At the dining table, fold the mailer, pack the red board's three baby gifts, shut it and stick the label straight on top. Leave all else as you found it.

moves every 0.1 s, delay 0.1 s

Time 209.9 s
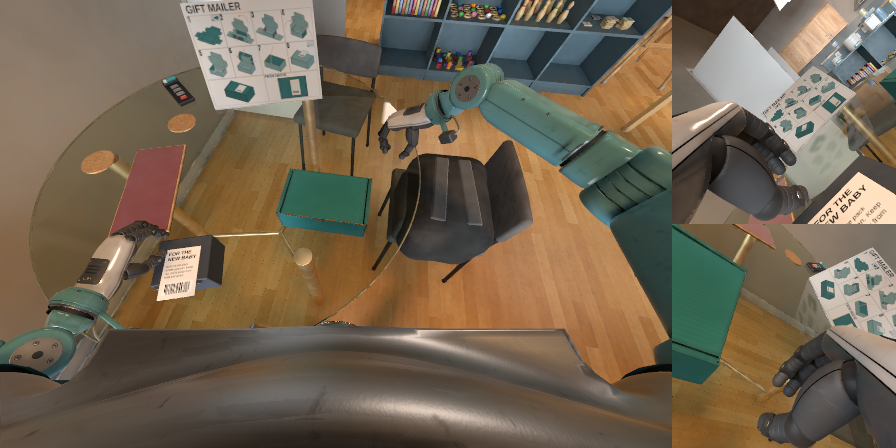C562 R540609367500600500416500555030t515524624i521569625m504569625e602559297 L409609302505579561494561421023t515472624i521434625m504434625e367528235 E500562

B471462559
B474466552
B480474540
B488486522
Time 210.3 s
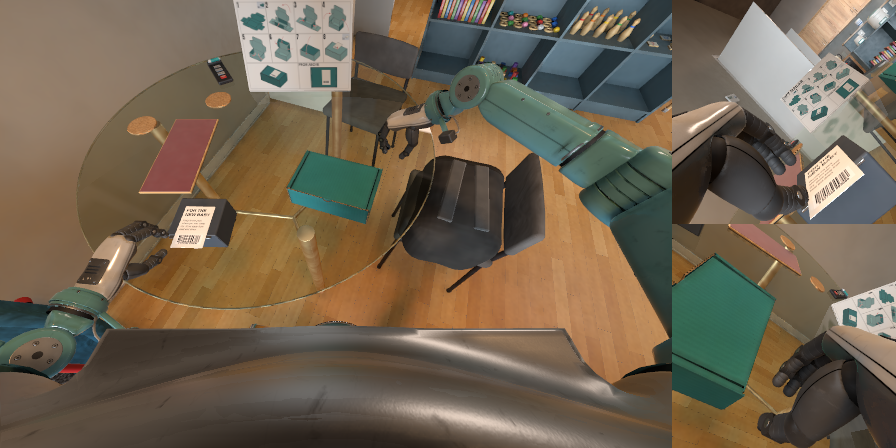C562 R540608367500600500416500555030t515524624i521569625m504569625e601559297 L409609302505579561494561421023t515472624i521434625m504434625e365528240 E500562

hold
hold
hold
hold
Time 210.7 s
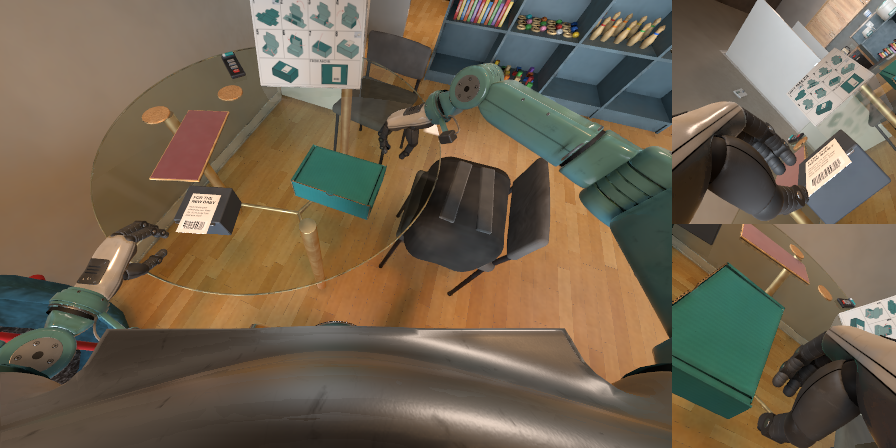C562 R540608367500600500416500555030t515524624i521569625m504569625e601559296 L409609302505579561494561421023t515472624i521434625m504434625e365528240 E500562

hold
hold
hold
L504510502510500499500
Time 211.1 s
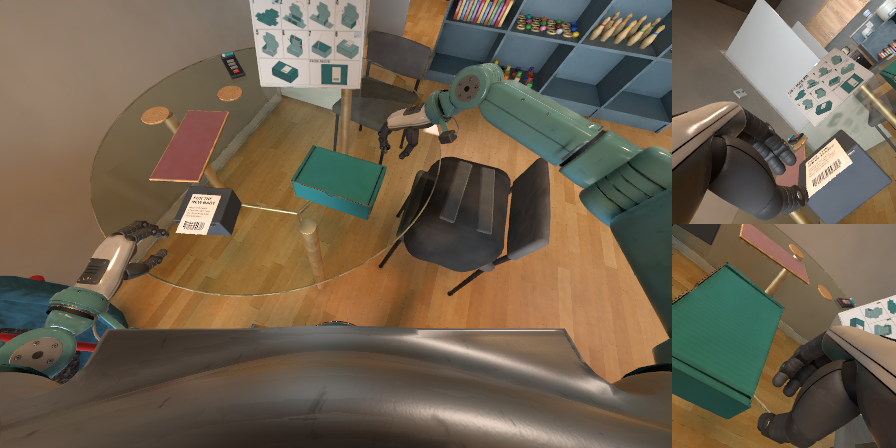C562 R540608367500600500416500555030t515524624i521569625m504569625e601559297 L409609302505579561494561421023t515472624i521434625m504434625e365528240 E500562

L507520504520500499500
L508525506524499498500
L509523509523499498500
L509521515516500499500
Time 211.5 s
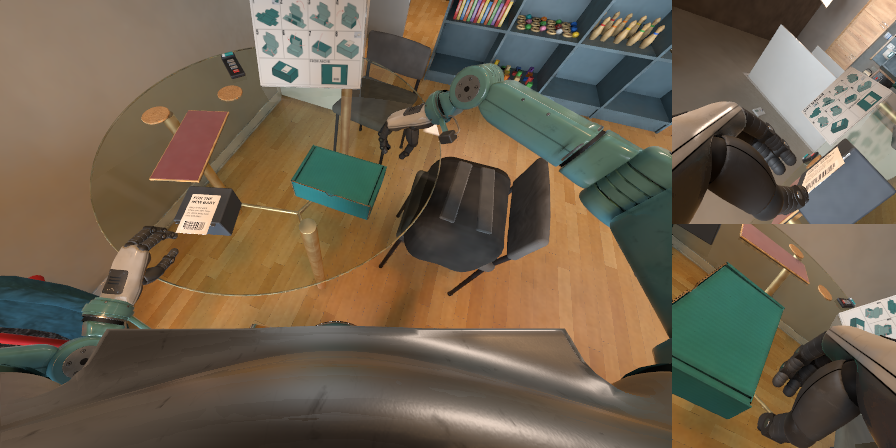C562 R540608367500600500416500555030t515524624i521569625m504569625e601559297 L412616305506559580496580441023t515472624i521434625m504434625e367553240 E500562

L506518520508500500500
L503511520
L502504517
L501500513
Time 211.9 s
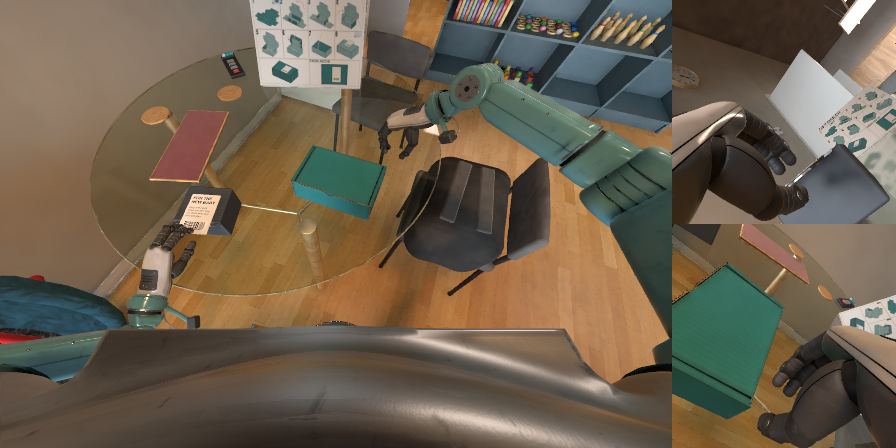C562 R540608367500600500416500555030t515524624i521569625m504569625e601559297 L414622312507550587496587451023t515472624i521434625m504434625e370563241 E500562

L500500509
L500500505
Lt500498500i500501500m500503500
L500499500t500496500i500504500m500505500
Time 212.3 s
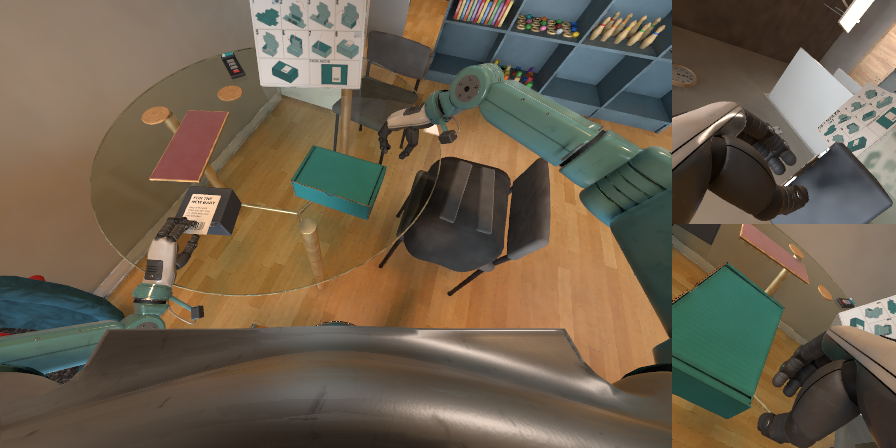C562 R540608367500600500416500555030t515524624i521569625m504569625e601559297 L414622316507550586496587450023t515472624i521434625m504434625e370563242 E500562

Lt500496500m500505500
Lt500496500i500504500m500505500
Lt500496500i500504500m500505500
Li500504500m500505500
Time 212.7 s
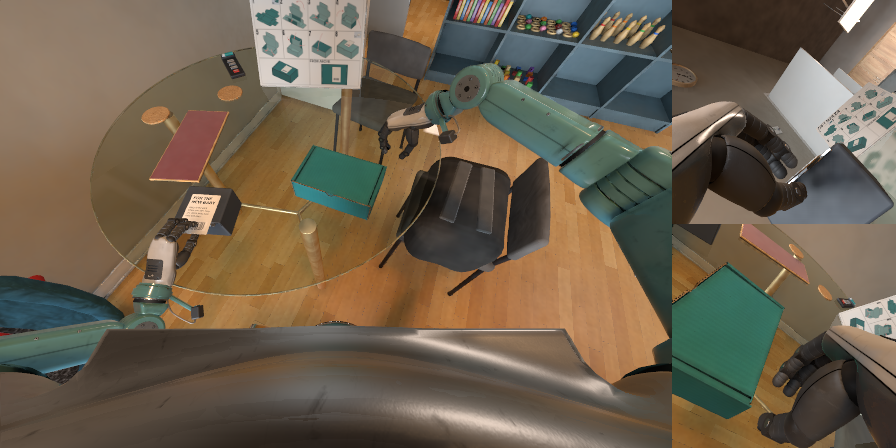C562 R540608367500600500416500555030t515524624i521569625m504569625e601559297 L414622316507550586496587450013t515468624i521439625m504440625e370563242 E500562

Lt500496500i500504500m500505500
Lt500496500i500504500m500505500
Lt500496500i500504500m500505500
Lt500496500i500505500m500501500
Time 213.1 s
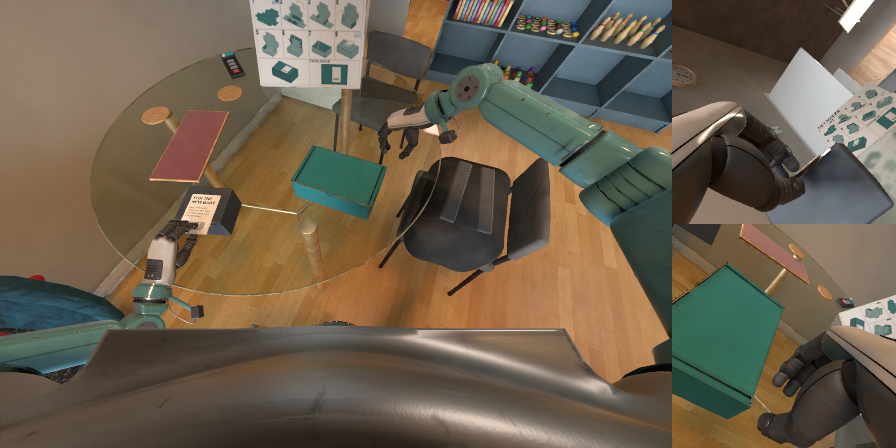C562 R540608367500600500416500555030t515524624i521569625m504569625e601559297 L414622316507550586496587450004t515463624i521444625m504446626e370563242 E500562

Lt500501500i500505500
Lt500497499i500501500m500503499
Lt501490497i500504498m500506498
Lt502483494i499508496m501507497
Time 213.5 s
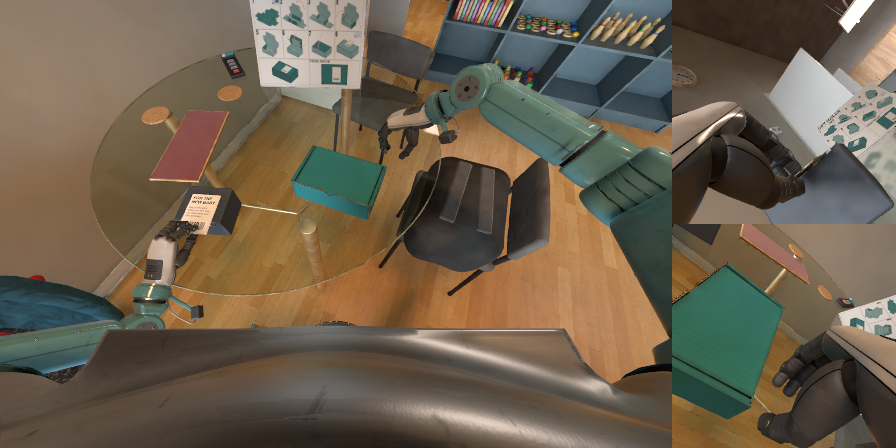C562 R540608367500600500416500555030t515524624i521569625m504569625e601559297 L414621316507550586496587450002t515463625i521447626m504446626e370563242 E500562

Lt502482493i499509495m501508496
Lt502485494
Lm500509496
hold
